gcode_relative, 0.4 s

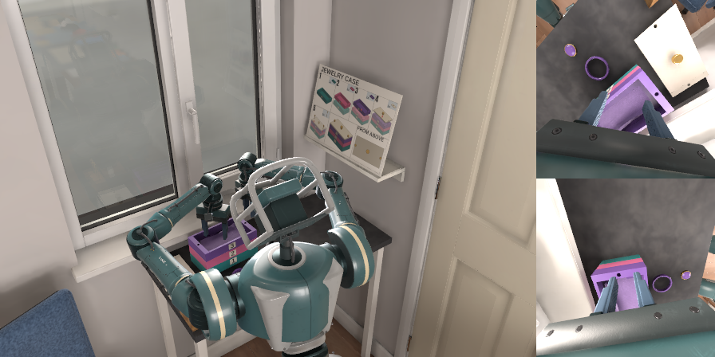R 547 -110 173, -1 1 -100, -97 -26 0, 28. L 477 53 172, 1 1 -100, 68 74 1, 62. Base. Camera -859 457 1240, 78 -36 -52, -43 -90 -2

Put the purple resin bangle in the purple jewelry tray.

T1 G91 G1 X-16.2 Y-18.4 Z-3.8 A0.0 B-0.2 C2.4 S33.3
T2 G91 G1 X-20.0 Y-14.0 Z-6.6 A0.0 B-0.2 C14.0 S70.9
